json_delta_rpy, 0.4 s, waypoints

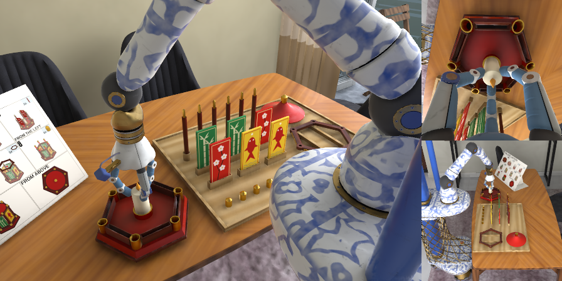R 401 343 849, 1 0 -100, 100 1 1, 29, tips 0 -22 145, 21 11 146, -19 10 145. Base. Camera -162 483 1366, 71 -42 -57, -52 -86 -1

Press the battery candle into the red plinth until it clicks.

{"arm": {"position": {"x": 0.5, "y": -0.8, "z": 20.6}, "rotation": {"roll": -0.2, "pitch": -0.1, "yaw": -0.6}, "grip": 0.10, "thumb": {"thumb_x": 0.0, "thumb_y": 24.1, "thumb_z": -14.0}, "index": {"index_x": -33.2, "index_y": -19.8, "index_z": -24.0}, "middle": {"middle_x": 30.9, "middle_y": -16.1, "middle_z": -22.0}}, "base": {"forward": 0.0, "left": -0.4, "turn_left": 0.0}}
